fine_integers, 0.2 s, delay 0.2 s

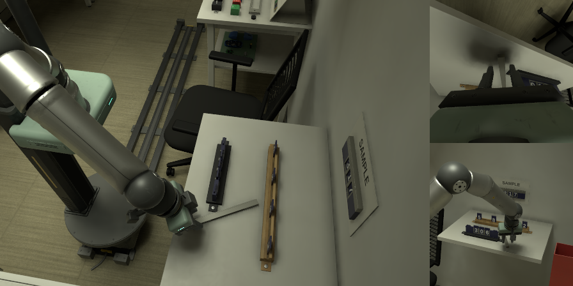R 544 -300 37, 36 21 -91, -50 87 0, 36. Base. Camera 650 -625 785, -10 60 -79, 99 17 0
54436,-30022,3738,-7050,26346,1542,3555,0,0,0

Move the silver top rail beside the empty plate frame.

54484,-29949,3574,-6937,26286,1488,3555,2,14,0
